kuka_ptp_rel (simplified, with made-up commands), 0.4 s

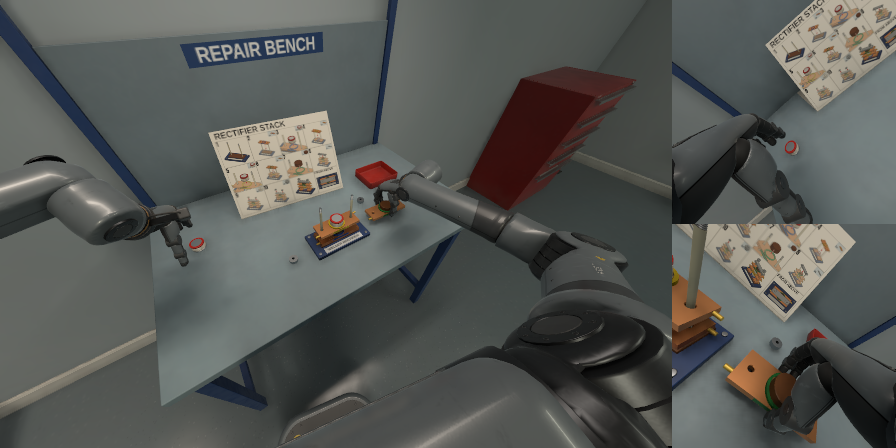R joints 25 65 -33 90 60 -46 13, 638 -399 37, 2 -1 -100, 98 19 1, 54, tips 18 9 124, 27 80 125, 6 80 125, -14 43 56. L joints 74 82 -72 112 -115 61 -119, 561 205 176, 1 -1 -100, -100 -10 -1, 96, tips 17 13 122, 29 -106 123, 6 -107 125, -18 -107 121. Torso joints 689. Base. Head -19 47. Camera 126 -27 594, 64 -23 -73, -33 -94 0

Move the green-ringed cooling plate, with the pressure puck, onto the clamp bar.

R: PTP_REL {A1 0.57, A2 2.40, A3 1.70, A4 2.81, A5 1.74, A6 -2.70, A7 0.79}
R: GRIP(66.0)
R: SET_thumb({thumb_x -0.3, thumb_y -4.2, thumb_z 0.0})
R: SET_index({index_x 1.2, index_y 6.8, index_z 0.0})
R: SET_middle({middle_x 0.0, middle_y 7.0, middle_z 0.1})
R: SET_ring({ring_x -0.1, ring_y -3.0, ring_z 6.1})
